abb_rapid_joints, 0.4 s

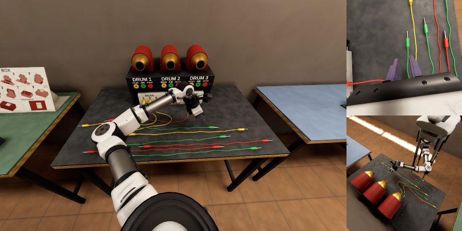R joints -41 81 81 104 -95 -73 23, 740 -199 884, 4 -49 -87, -99 -11 2, 27. Torso joints 585. Base. Head -4 44. Camera 252 -5 1381, 72 -5 -69, -6 -100 0
MoveAbsJ [-40.8,81.2,81.2,103.8,-95.4,-73.4,22.6], vmax, fine, tool0;
g_MoveTo 27.2;
Set_torso [585.3];
Set_base [0.0,0.0,0.0];
Set_head [-3.6,43.9];

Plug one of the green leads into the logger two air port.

MoveAbsJ [-36.1,79.4,81.7,101.1,-96.6,-74.6,30.4], vmax, fine, tool0;
Set_base [0.0,-0.1,0.0];
